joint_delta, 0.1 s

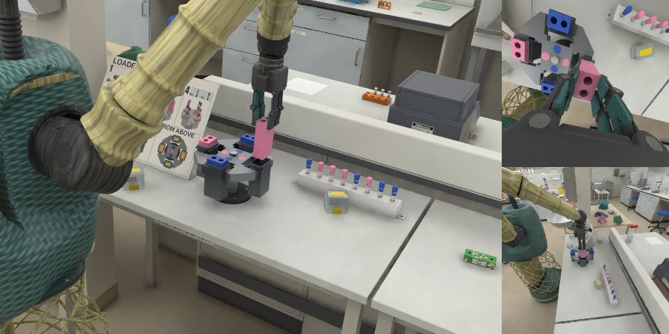R joints 155 26 24 118 138 54 28, 630 -197 262, 0 0 -100, 21 -98 0, 32. Torso joints 590. Base. Camera -518 -1110 881, 68 56 -46, 66 -74 7

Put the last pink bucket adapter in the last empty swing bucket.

R501500496506498495506490 B500500500
